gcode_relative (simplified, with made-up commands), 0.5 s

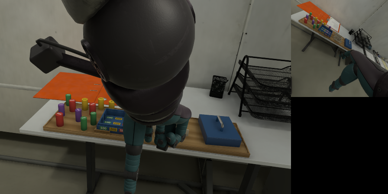R 308 -334 296, 0 0 -100, 100 0 0, 96, tips 15 -12 123, 24 105 124, 6 106 125, -10 39 71, -22 39 63. Base. Camera 32 -399 538, 87 22 -44, 29 -95 8

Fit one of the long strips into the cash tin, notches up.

G91 G1 X-2.5 Y2.7 Z1.6 A-0.1 B-0.1 C0.0 S96.0
M100 (ring) -0.2 0.2 -2.9
M100 (little) 0.5 0.3 -1.2
M100 (base) 23.0 -24.8 3.3
